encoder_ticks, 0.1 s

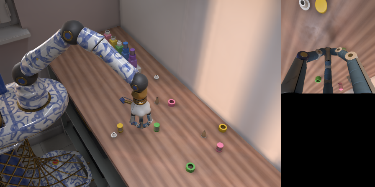R joints 32 43 -21 86 19 52 -60, 435 -391 92, 4 -3 -100, 100 2 4, 13, tips 0 -15 146, 12 7 146, -13 7 146. Torso joints 576. Base. Camera -38 -1131 1110, 39 62 -69, 85 -53 1
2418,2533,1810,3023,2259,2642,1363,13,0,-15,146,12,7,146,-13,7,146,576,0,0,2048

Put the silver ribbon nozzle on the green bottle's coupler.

2350,2484,1815,3083,2236,2633,1395,0,0,-3,140,-3,-2,137,2,-2,137,576,0,0,2048
